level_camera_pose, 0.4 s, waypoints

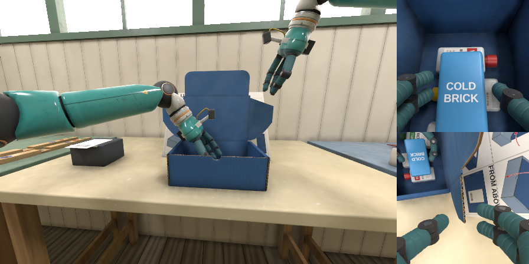R 222 -57 433, -25 93 29, 21 -24 95, 32, tips 0 -25 145, 12 24 147, -12 24 147. L 51 152 387, 61 80 1, -11 9 -99, 68, tips 0 43 146, 12 -41 146, -12 -42 147. Base. Camera 997, 0 17 98, 100 0 0
R555486358475593529521476595032t500500500i500500500m500500500 L513538347561580501489509401068t500500500i500500500m500500500 B500500500

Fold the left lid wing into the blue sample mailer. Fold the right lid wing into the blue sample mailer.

Rm500501500 L510516346558582504490511401063t500497500i500502500m500503500
